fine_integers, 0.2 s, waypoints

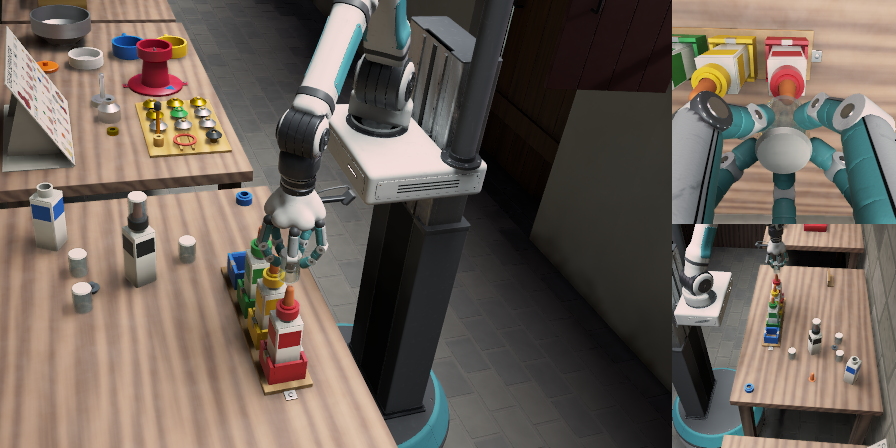R 376 374 293, 0 0 -100, 80 60 0, 33, tips 0 -25 146, 24 -8 146, 14 19 146, -14 20 146, -23 -8 146. Base. Camera 737 1358 1093, -34 -75 -56, -94 34 11
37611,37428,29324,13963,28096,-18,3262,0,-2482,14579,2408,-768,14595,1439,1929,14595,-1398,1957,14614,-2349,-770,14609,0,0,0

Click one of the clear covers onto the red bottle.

37167,37774,28536,13995,28145,-5,1780,0,-870,13742,163,-55,13337,109,44,13389,-101,-44,13316,-48,108,13308,2,13,0
